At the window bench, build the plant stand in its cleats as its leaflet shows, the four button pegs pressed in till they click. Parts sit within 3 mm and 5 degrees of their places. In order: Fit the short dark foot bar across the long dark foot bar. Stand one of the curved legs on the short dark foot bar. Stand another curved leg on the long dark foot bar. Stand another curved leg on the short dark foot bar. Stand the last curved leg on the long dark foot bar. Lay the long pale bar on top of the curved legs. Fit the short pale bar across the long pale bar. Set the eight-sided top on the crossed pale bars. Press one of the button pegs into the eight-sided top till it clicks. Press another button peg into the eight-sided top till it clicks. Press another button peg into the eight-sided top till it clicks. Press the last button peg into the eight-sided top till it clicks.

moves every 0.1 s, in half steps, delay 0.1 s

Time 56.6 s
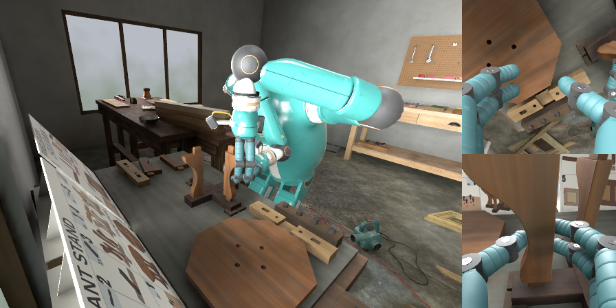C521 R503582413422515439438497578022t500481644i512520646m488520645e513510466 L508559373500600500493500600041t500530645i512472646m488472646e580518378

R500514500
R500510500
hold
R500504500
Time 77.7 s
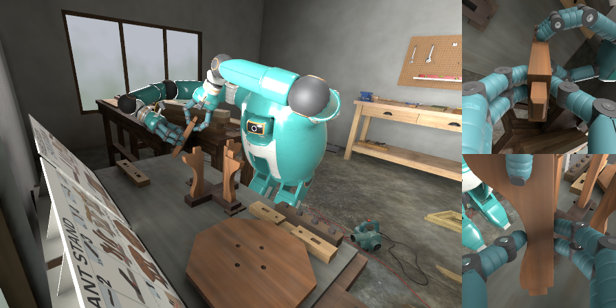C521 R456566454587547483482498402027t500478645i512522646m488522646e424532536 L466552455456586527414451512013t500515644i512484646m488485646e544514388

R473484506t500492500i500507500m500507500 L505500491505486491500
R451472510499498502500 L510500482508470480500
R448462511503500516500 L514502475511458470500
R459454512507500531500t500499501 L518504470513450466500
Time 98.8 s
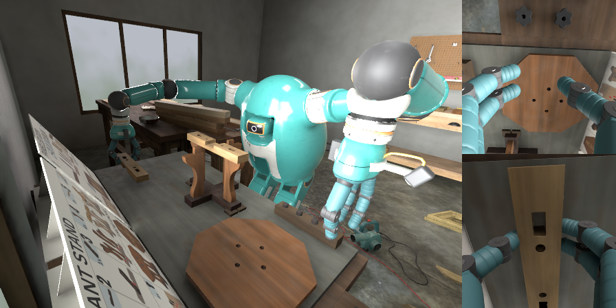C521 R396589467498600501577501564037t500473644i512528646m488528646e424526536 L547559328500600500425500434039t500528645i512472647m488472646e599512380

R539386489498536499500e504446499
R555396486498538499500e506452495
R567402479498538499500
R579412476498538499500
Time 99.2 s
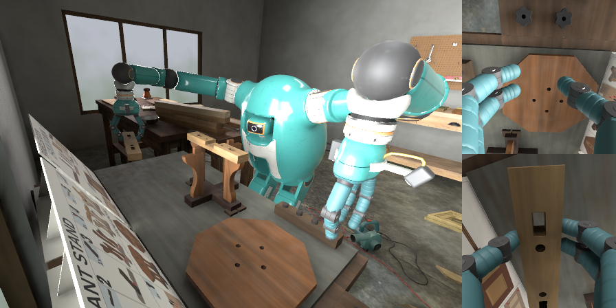C521 R406565464498600500592502540037t500473644i512528646m488528646e425515535 L547559328500600500425500434039t500528645i512472647m488472646e599512380

R589422471499538497500
R595432469499538497500
R602442467498538499500e515464465
R606452468498538499500e517464465
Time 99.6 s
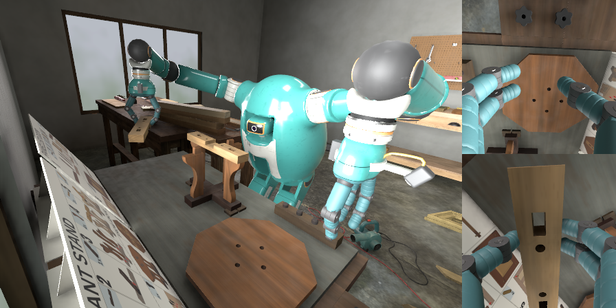C521 R426549458498600499599502512037t500473644i512528646m488528646e428508529 L547559328500600500425500434039t500528645i512472647m488472646e599512380

R609460467498538499500e520468456
R611468465498538499500e522474448
R612474463498538499500e527470446
R614484464499538497500e530474442
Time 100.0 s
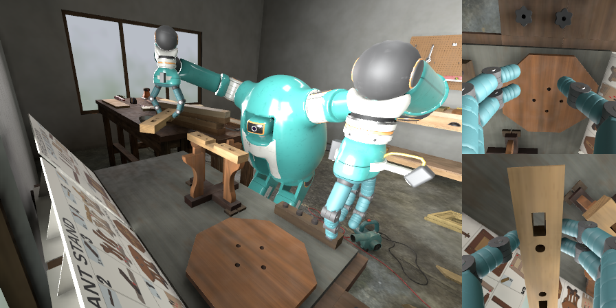C521 R450540450497600498599503484037t500473644i512528646m488528646e433501519 L547559328500600500425500434039t500528645i512472647m488472646e599512380

R616488463497538497500e535474440
R616498463496540499500e542476438 Le498498499
R614506464498542499500e547478437
R611520465498546499500e549486436
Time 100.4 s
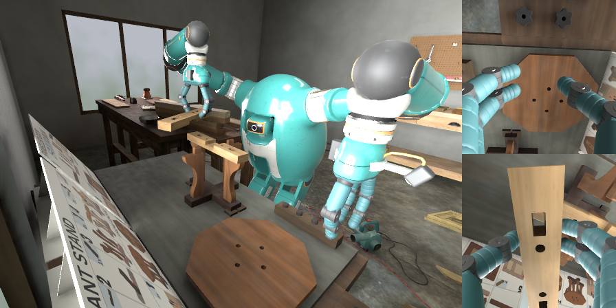C521 R476539442497600497590502456037t500473644i512528646m488528646e443495505 L547559328500600500425500434039t500528645i512472647m488472646e599512380

R609530465496550499500e552486441
R584544474496544499500e541500450
R544548486498532499500e517512474
R514534496498520499500
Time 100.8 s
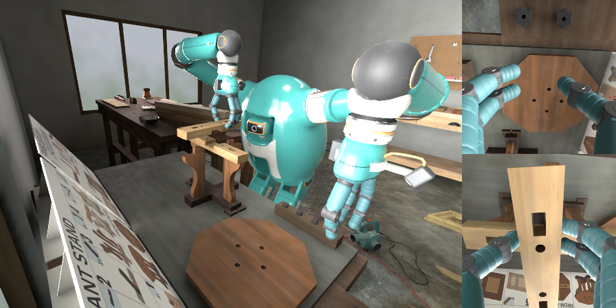C521 R497547436496600497570501429037t500473644i512528646m488528646e452495494 L548559328500600500425500434039t500528645i512472647m488472646e599512380

R502516501
hold
hold
hold
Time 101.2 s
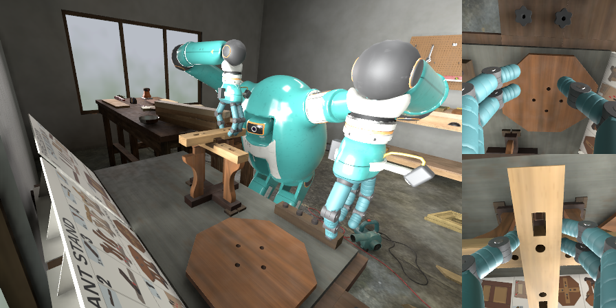C521 R497550435496600497566500425037t500473644i512528646m488528646e451496494 L547559328500600500425500434039t500528645i512472647m488472646e599512380

R497510501488498498500
R499520502480498496500
R501518503486498498500
R501514503
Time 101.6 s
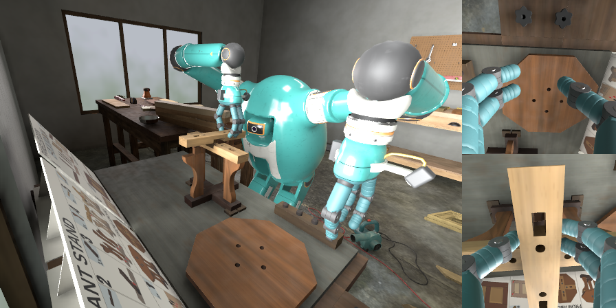C521 R497553436498599488566492426037t500473644i512528646m488528646e448497497 L547559328500600500425500434039t500528645i512472647m488472646e599512380

R502514501498500499500
R500512500
R498508499500500500500
R496504499
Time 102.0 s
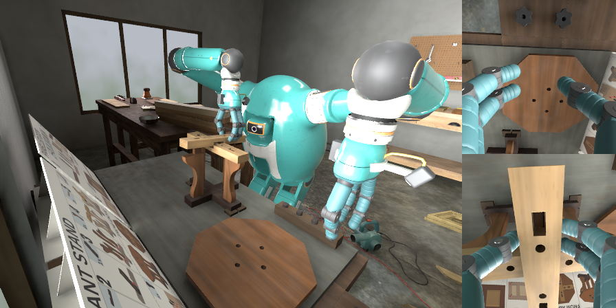C521 R497556436498599487567491426037t500473644i512528646m488528646e447499497 L547559328500600500425500434039t500528645i512472647m488472646e599512380

R496502499
R494502498
R496504499504500501500
R499504497508500500500
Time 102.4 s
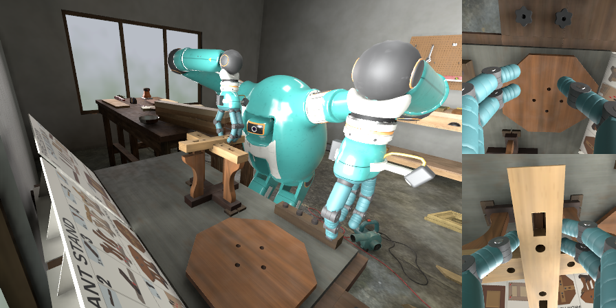C521 R497556435498599487567492426037t500473644i512528646m488528646e447500496 L547559328500600500425500434039t500528645i512472647m488472646e599512380

R503504499509500499500
R503504499509500499500
R503502499506500500500
hold
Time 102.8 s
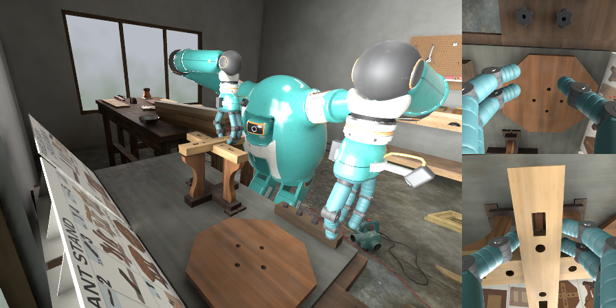C521 R497557435499600494567496426037t500473644i512528646m488528646e448500494 L547559328500600500425500434039t500528645i512472647m488472646e599512380

hold
R500504500501500503500
R500510500
R500508500501500503500
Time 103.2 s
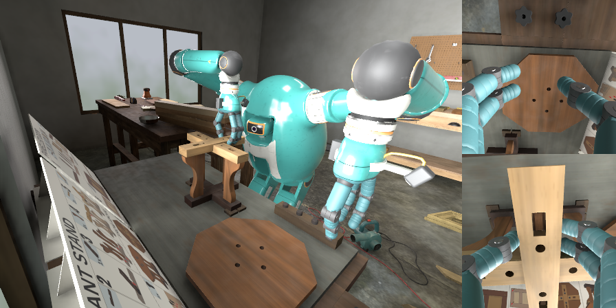C521 R497558435498600496567498425037t500473644i512528646m488528646e449501493 L547559328500600500425500434039t500528645i512472647m488472646e599512380

Rt500531487i500473490
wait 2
R500502500t500516495i500486496m500485496
Rt500501500i500500501m500500501
Rt500499500i500501500m500502500
R500500500t500498500i500503500m500503500
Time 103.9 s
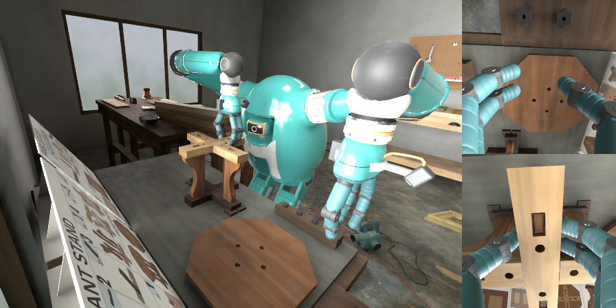C521 R497558435497600496567499425042t500471645i512530646m488530647e449501493 L547559328500600500425500434039t500528645i512472647m488472646e599512380

Rt500497500i500503500m500503500
R500494500t500493500i500507500m500507500
R500472500t500492500m500506500
R497444503t500494501e507468513
R484428518503500499500
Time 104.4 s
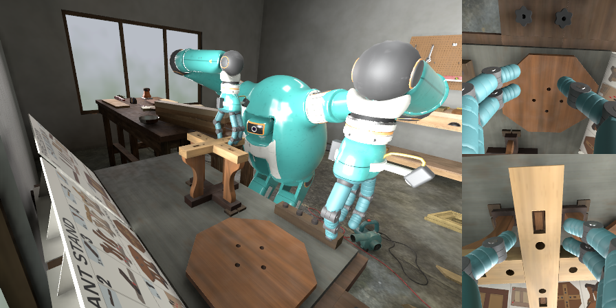C521 R497554435497600496567499425054t500464645i512535646m488535647e450497494 L547559328500600500425500434039t500528645i512472647m488472646e599512380

R468426536
R449450557503500499500
R436472572503502499500
R431488579503502497500e448502587
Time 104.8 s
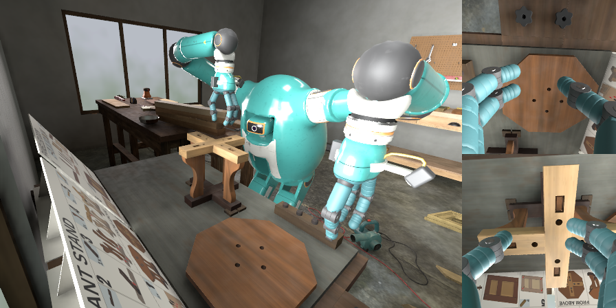C521 R488541445498600497567499425057t500462646i512537646m488536647e442493507 L547559328500600500425500434039t500528645i512472647m488472646e599512380

R430496579e452504594
R430500579503500499500e458510594
R433502575504500499500e466514588
R444500564e476510578
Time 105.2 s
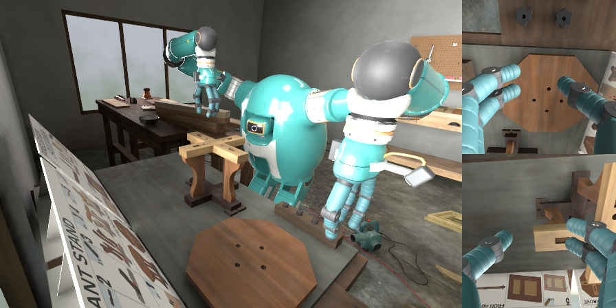C521 R473540462500600498566499425057t500462646i512537646m488536647e433495528 L547559328500600500425500434039t500528645i512472647m488472646e599512380

R460498546
R478500525
hold
hold
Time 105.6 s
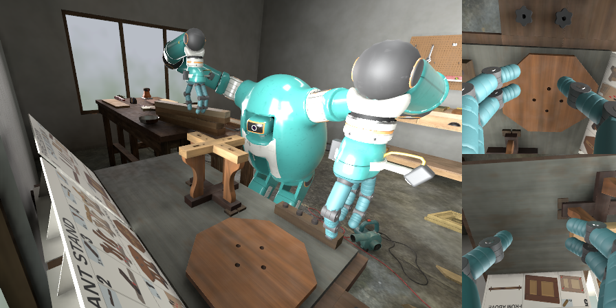C521 R465540471500600499566500425057t500462646i512537646m488536647e431496536 L547559328500600500425500434039t500528645i512472647m488472646e599512380

hold
R500496500 L500496500
R502484501e492524485 L500482500499500502500e503504499
R504468501e489540474 L501466503497500501500e503500499
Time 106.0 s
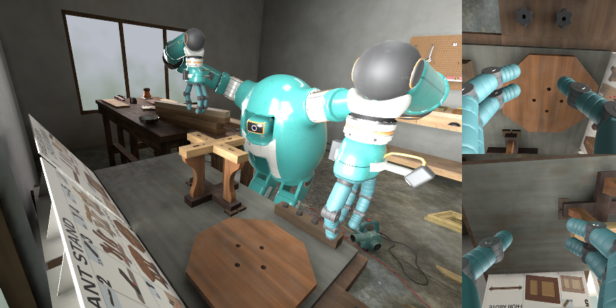C521 R465539471499600500566500425057t500462646i512537646m488536647e430498534 L547558328500600500424500434039t500528645i512472647m488472646e599512380

R500468500e494538471 L502466501e496498501
R498482499e499534477 L500482500e489500501
R497500497e500534481 L499504497503500499500e490508499
R499512497503500499500e498526487 L498516499
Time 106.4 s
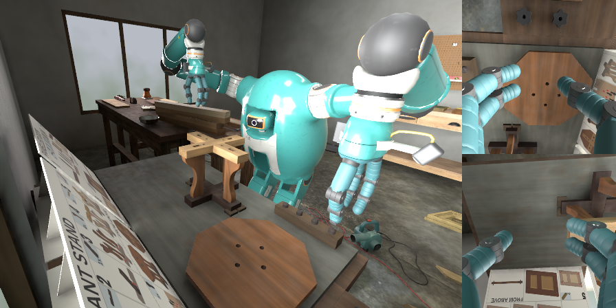C521 R465533471499600499566500425057t500462646i512537646m488536647e430506529 L548552328499600499425499434039t500528645i512472647m488472646e598512380

Re498510493
hold
hold
hold
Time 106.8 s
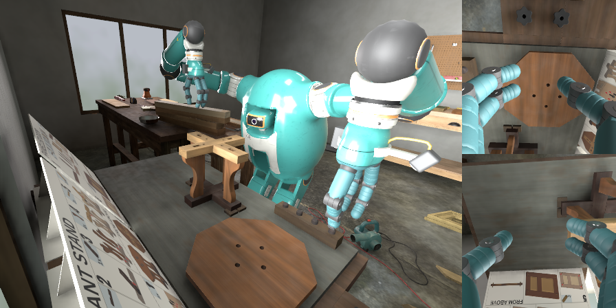C521 R465534471500600500566500425057t500462646i512537646m488536647e430507528 L547553328500600500425500434039t500528645i512472647m488472646e598513380

B500503500
B500508500
B500513500
B500518500
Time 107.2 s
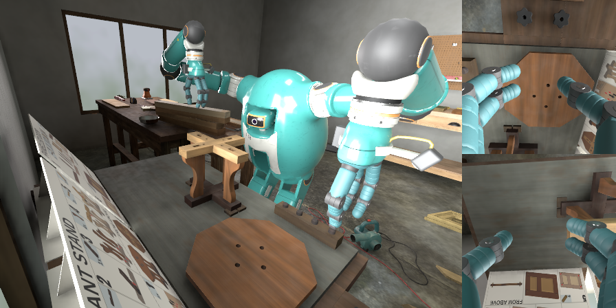C521 R466534470500600500566500425057t500462646i512537646m488536647e432507526 L549553327500600500425500434039t500528645i512472647m488472646e600513378

B500522500
B500525500
B500528500
B499531500
